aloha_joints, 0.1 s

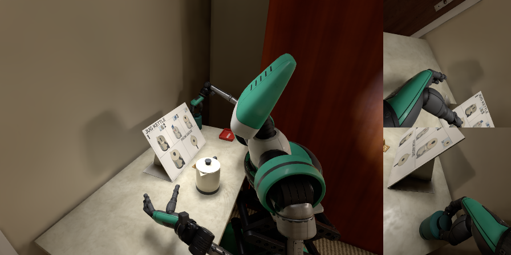R joints -42 73 83 69 106 -90 -60, 361 -676 115, 0 0 -100, 90 43 0, 32, tips 14 21 124, 24 69 125, 6 68 125, -10 42 56, -22 42 51. L joints 10 26 12 133 81 -50 70, 504 140 173, 16 -98 13, -96 -12 27, 96, tips 15 12 123, 21 -106 124, 4 -106 125, -13 -107 122, -28 -104 102. Torso joints 115. Base. Camera 387 657 705, 1 -89 -46, -100 0 -2
[0.173, 0.456, 0.216, 2.322, 1.414, -0.872, 1.224, 1.00, 0.015, 0.012, 0.123, 0.021, -0.106, 0.124, 0.004, -0.106, 0.125, -0.013, -0.107, 0.122, -0.028, -0.104, 0.102, -0.725, 1.275, 1.447, 1.200, 1.859, -1.571, -1.052, 0.34, 0.014, 0.021, 0.124, 0.024, 0.069, 0.125, 0.006, 0.068, 0.125, -0.010, 0.042, 0.056, -0.022, 0.042, 0.051, 0.115, 0.000, 0.000, 0.000]

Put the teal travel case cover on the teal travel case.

[0.173, 0.456, 0.215, 2.321, 1.414, -0.871, 1.224, 1.00, 0.015, 0.012, 0.123, 0.021, -0.106, 0.124, 0.004, -0.106, 0.125, -0.013, -0.107, 0.122, -0.028, -0.104, 0.102, -0.754, 1.272, 1.446, 1.200, 1.877, -1.549, -1.062, 0.18, 0.016, 0.042, 0.119, 0.023, 0.058, 0.123, 0.006, 0.058, 0.121, -0.011, 0.042, 0.056, -0.021, 0.042, 0.051, 0.115, 0.000, 0.000, 0.000]
